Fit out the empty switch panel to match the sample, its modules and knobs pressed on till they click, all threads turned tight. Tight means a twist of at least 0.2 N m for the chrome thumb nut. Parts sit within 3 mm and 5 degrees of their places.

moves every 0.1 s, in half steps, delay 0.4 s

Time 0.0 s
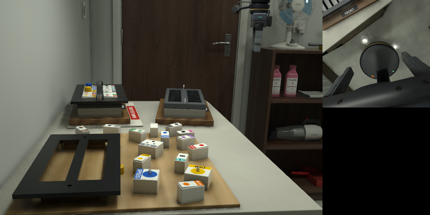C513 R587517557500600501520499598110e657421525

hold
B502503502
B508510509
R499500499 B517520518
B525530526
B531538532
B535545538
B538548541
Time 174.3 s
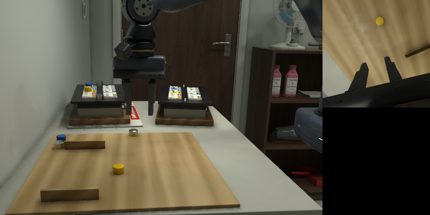C513 R486547430500600500400500506039e561453449

R500526503
R501508504
hold
hold
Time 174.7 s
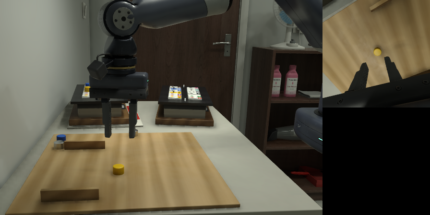C513 R479554413500600500400500506039e554467440

hold
hold
R503498506
hold
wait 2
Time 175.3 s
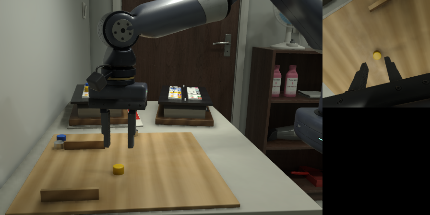C513 R478559413500600500400500506039e553469440

R500518500
R499536501
R499546501
R499544501
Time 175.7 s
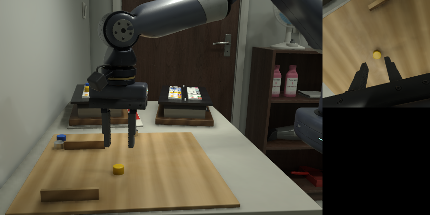C513 R478559413500600500400500506039e553469440

R501540501
R500528500
R501514501
R501502501
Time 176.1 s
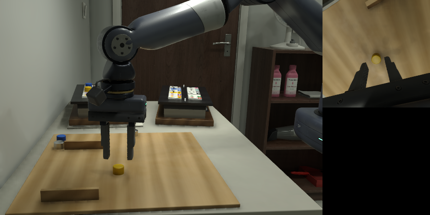C513 R478567413500600500400500506039e551472439

hold
R501498501
R501498501500500500474
hold
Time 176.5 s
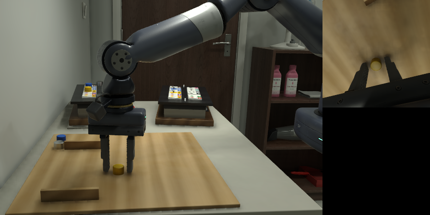C513 R478573413500600500400500506039e550476439

hold
hold
hold
hold
R501494501
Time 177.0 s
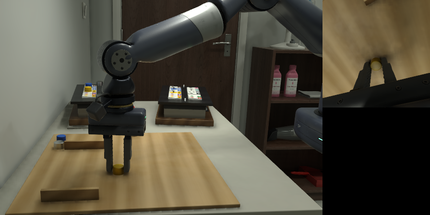C513 R478573413500600500400500506024e550476439

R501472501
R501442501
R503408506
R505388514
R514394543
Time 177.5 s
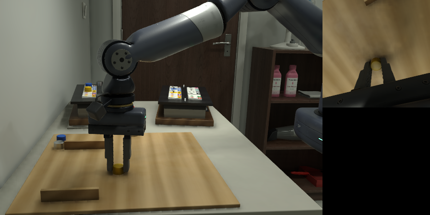C513 R478572413500600500400500506023e550476439

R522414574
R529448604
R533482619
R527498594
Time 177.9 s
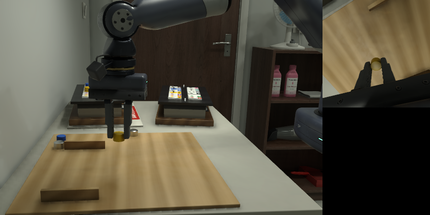C513 R478552415500600500400500506023e554467441

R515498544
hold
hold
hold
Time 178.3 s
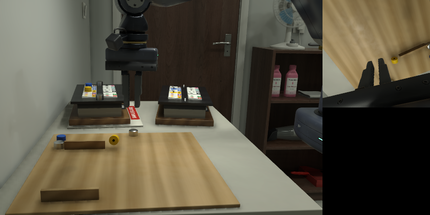C513 R484543437500600500400500506013e560452452

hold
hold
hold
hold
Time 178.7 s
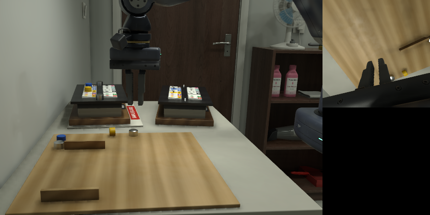C513 R485543440500600500400500506013e562450455

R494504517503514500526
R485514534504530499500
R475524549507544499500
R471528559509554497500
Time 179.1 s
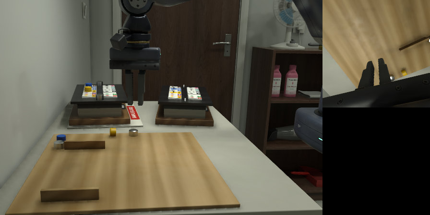C513 R485543440500600500400500506013e562450454

R468530565509560497500
R467530566510562496500
R468530565509562494500
R468532565507562493500
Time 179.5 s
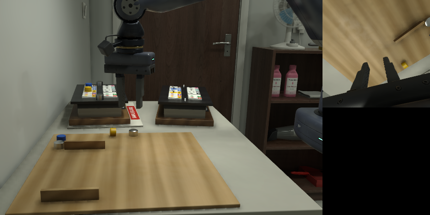C513 R481547447502600504405500531038e558454456

R470530563507560493500
R471528559507556493500
R478522546504546493500
R484516532501532496500
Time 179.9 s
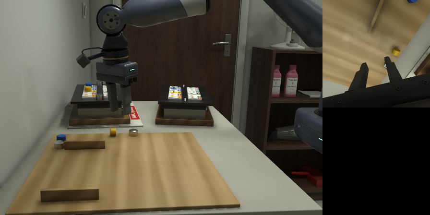C513 R473554461509599508429500571039e550466461

R493508515501516499500
hold
R503498500
hold
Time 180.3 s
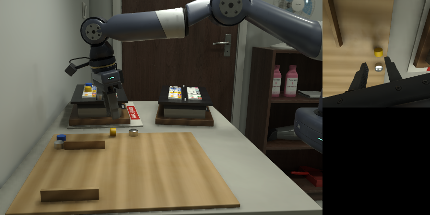C513 R467560473517598507461500592039e541484467

hold
hold
hold
R501498499
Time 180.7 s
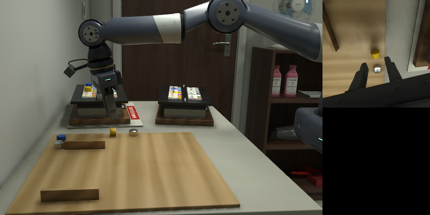C513 R467561474518598507465500594039e540488469

hold
R501500499
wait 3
R503514500500510500500
R503532500500518500500
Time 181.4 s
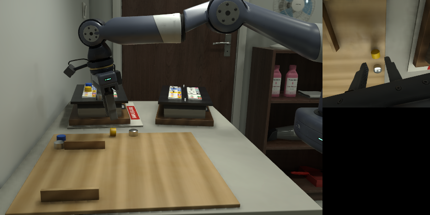C513 R467561474518598507465500594039e540488468

R503542503500518500500
R503542503500514500500
R503534500
R501526501
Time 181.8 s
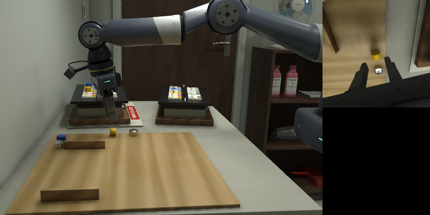C513 R467563474518598506470500595039e540489468

R501514501
hold
hold
R503498500500500500474
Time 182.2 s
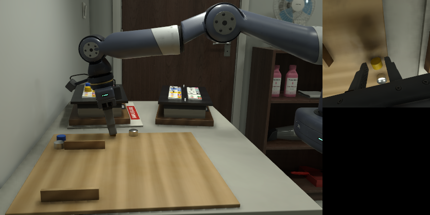C513 R467571474519598504477500597039e539494469

hold
hold
hold
hold
hold
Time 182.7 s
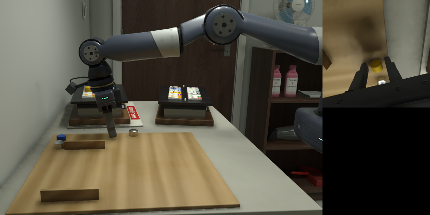C513 R467573474519598504477500597039e539495469

R503494500
R501476499500496503500
R503460497499492507500
R504466493496480513500
R507480487493468518500
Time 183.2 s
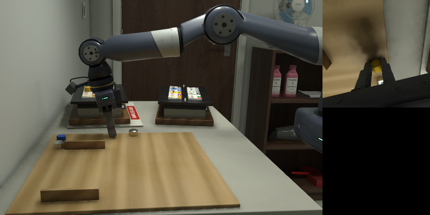C513 R467573474519598504477500597022e539495469

R507488482491462523500
R506490483488460522500
R507492485487460521500
R507492485486462520500
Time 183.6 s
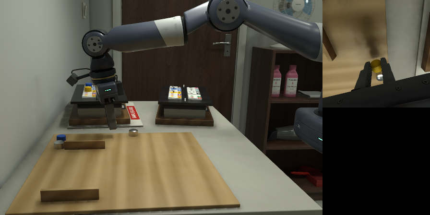C513 R467567473513599504470500595022e541485469

R507490485483462522500
R506492483480466522500
R507498482474472522500
R509504480469478525500
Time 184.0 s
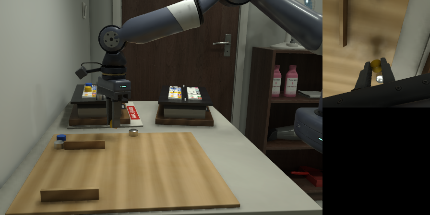C513 R468565469497600498443500582022e547470469

R507504482466484528500
R507506482466488528500
R506508483464488526500
R506508483463490525500
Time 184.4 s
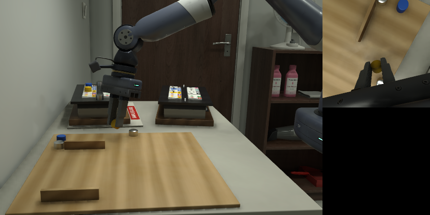C513 R469564466485597483426500567022e551462472

R506512483466492522500
R506518486471492519500
R503520492483494514500
R503522497
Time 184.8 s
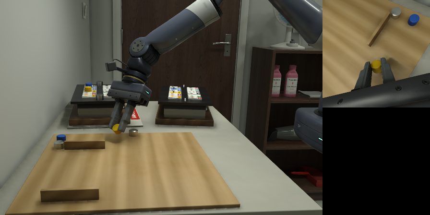C513 R471566462470585458418500558022e553461479

R501514499499500501500
hold
hold
R501506499501500499515
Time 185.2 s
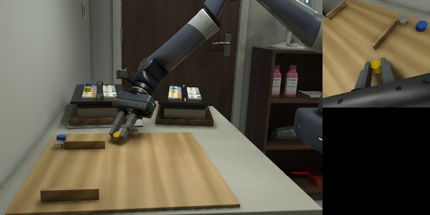C513 R472570458461567437415500552022e550467484

hold
hold
hold
R503488503506500497500
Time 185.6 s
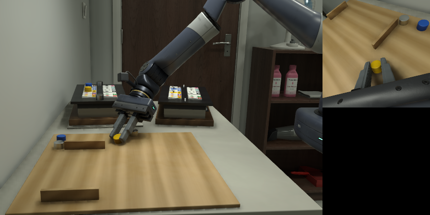C513 R472571458461566436415500552022e549468484

R503472503514500492500
R504464501523500486500
R504472501531500481500
R503480503536502476500
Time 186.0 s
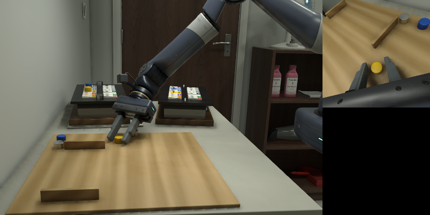C513 R472572458461567437415500552037e549469484

R503482503538502476500
R506484503537502478500
R504482504538502476500
R506484506537502475500
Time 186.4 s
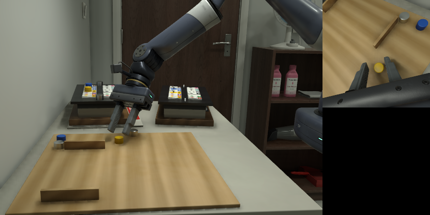C513 R472567459468579448415500552037e552462479

R504484507537502475500
R503484506533502479500
R503486503527500485500
R504490501516500490500
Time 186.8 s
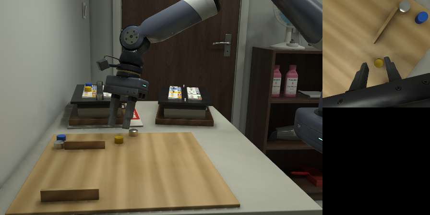C513 R473563459485596477416500554037e553460471

R503494503507500496500
R503498503
hold
hold
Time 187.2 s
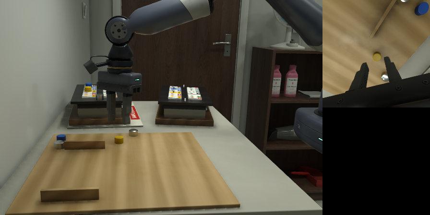C513 R473560460498600497416500554037e550464464

R500518500
R500538500
R501548501
R501546501
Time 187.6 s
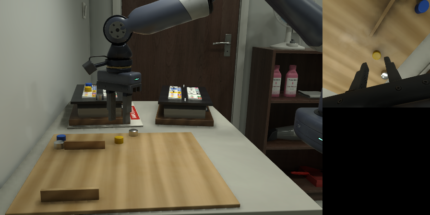C513 R473559460500600500416500554037e550464464

R501538501
R501528501
R501514501
hold
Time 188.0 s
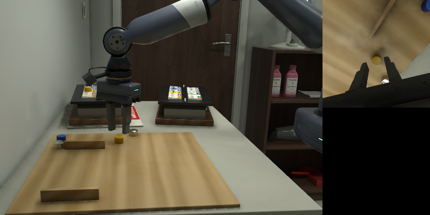C513 R473568460500600500416500554037e548468463

hold
hold
R501498501500500500475
hold
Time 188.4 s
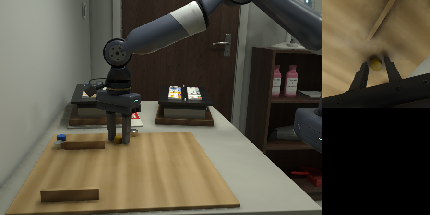C513 R473573460500600500416500554037e546471463

hold
hold
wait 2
R501486499
R501460499
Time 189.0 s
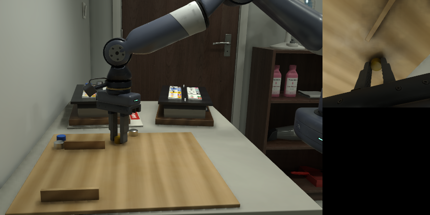C513 R473573460500600500416500554022e546471463

R503426503
R504398507
R512390524
R526402553
R541432583
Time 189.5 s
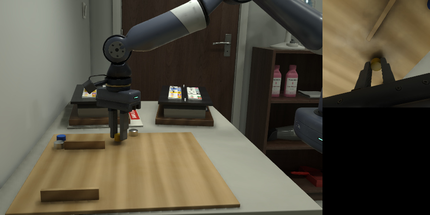C513 R473569460500600500416500554022e547469463

R551468601
R554492610500502500500
R554500615
R554502612
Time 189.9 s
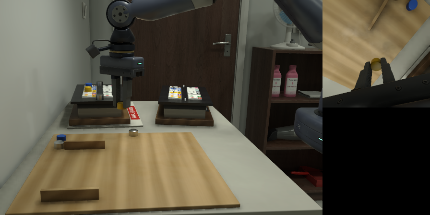C513 R475548466499600500416499554022e555457467

R555502614
R557502615
R554502612
R555502614
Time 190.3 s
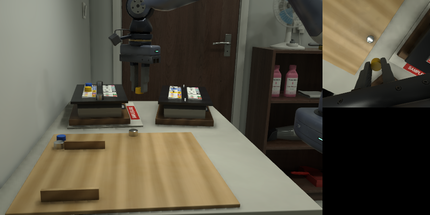C513 R486544489499600500417500555022e562449478

R554500612500502500500
R554500610
R553502608
R543512587
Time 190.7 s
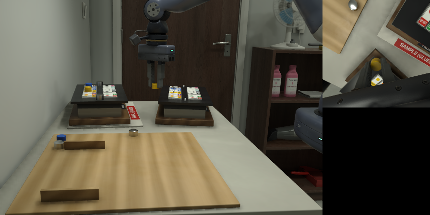C513 R496545511500600500416500555022e568445489

R526528553
R511530523
R504514507
hold
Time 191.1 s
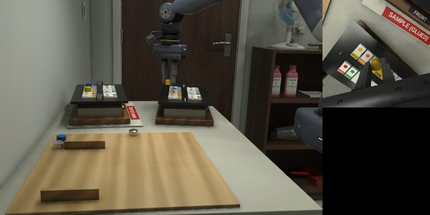C513 R509545538500600499417500556022e573446500

hold
hold
hold
hold
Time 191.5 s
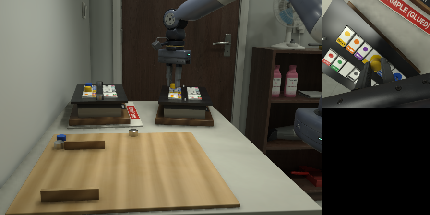C513 R513550546500600500417500556022e573448505

R500500497
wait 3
R503502500
R503508500
R503512500
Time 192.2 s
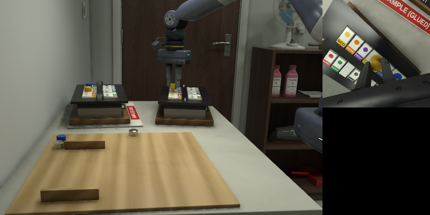C513 R513550546500600500417500556022e573448505

R503516500
R501522501
R501530499
R501526499
R501530499
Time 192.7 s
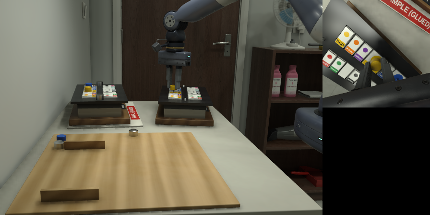C513 R513552546500600500417500556022e573449505

R501532499
R500528497
R500514497
R501500499
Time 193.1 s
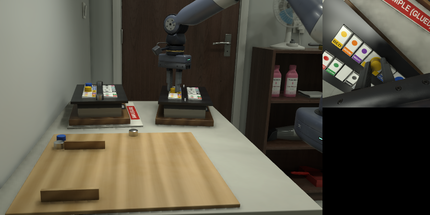C513 R513554546499600500417499556022e572450506

R501496499
hold
hold
R500496497500500500515
hold
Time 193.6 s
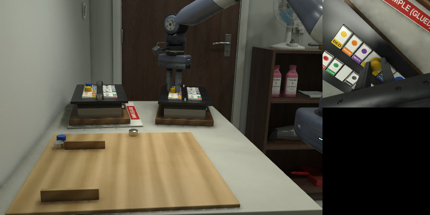C513 R513554546499600500417500556022e572450506

hold
hold
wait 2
R503498500
hold
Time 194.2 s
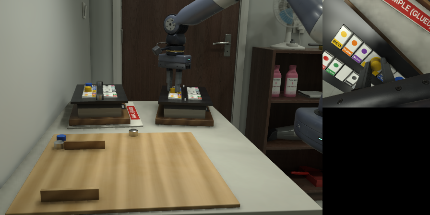C513 R513554546499600500417499556026e572449506

R501486499
R499464496500502500500
R483452477499508501500
R458456446494516503500
R439470423491520506500
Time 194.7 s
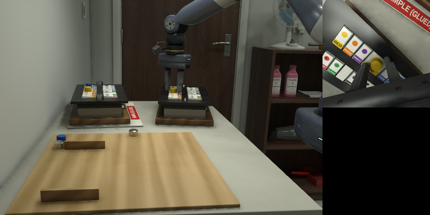C513 R513554546499600500417500556037e572449506

R427488411490524510500
R425502409490526510500
R425506406490528510500
R425504406490528510500
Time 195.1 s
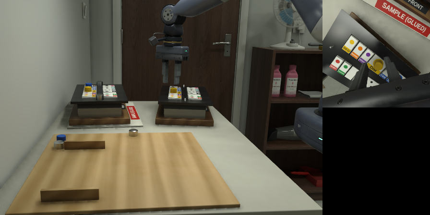C513 R508546540498600498421500561037e573447502

R425502409491526511500
R422502409494526511500
R425504409493528510500
R425502409493528513500
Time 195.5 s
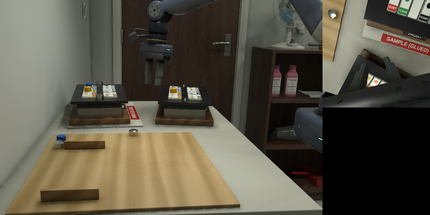C513 R494545523492599493432500573037e567449494

R425502409493526513500
R423502410494526514500
R423504410496528513500
R425502411496528513500
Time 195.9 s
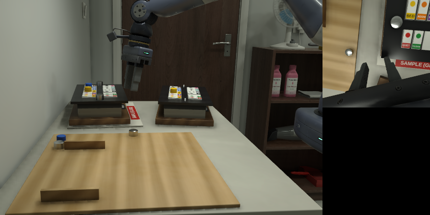C513 R477546503483598490448500586037e560453486

R423502410497526514500
R430516420498524513500
R443540433497520511500
R462556456499514507500
